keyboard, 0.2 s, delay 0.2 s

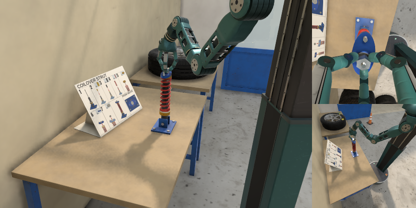R 65 406 1353, 0 100 -1, 75 0 -66, 25, tips 0 -21 152, 16 9 152, -20 11 152. Base. Camera 1450, 1 41 91, 100 -2 0

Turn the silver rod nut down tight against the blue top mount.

> s1 q21 z9
